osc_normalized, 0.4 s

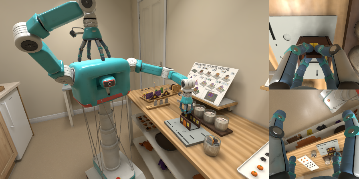R 373 -195 531, 0 0 -100, 0 100 0, 126, tips 0 -73 123, 72 0 123, 0 72 123, -72 0 123. L 537 356 95, 0 1 -100, -35 94 1, 10, tips 0 11 122, 11 0 123, 0 -13 122, -12 0 123. Base. Camera 992 -479 598, -73 60 -33, 65 76 -5

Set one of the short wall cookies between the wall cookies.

[0.000, 0.000, 0.000, 0.000, 0.000, 0.000, -1.00, 0.000, 0.000, 0.000, 0.000, 0.000, 0.000, 0.000, 0.000, 0.000, 0.000, 0.000, 0.000, -0.005, 0.008, 0.002, -0.030, -0.039, 0.000, 1.00, 0.000, 0.000, 0.000, 0.000, 0.000, 0.000, 0.000, 0.000, 0.000, 0.000, 0.000, 0.000, 0.000, 0.000, 0.000]
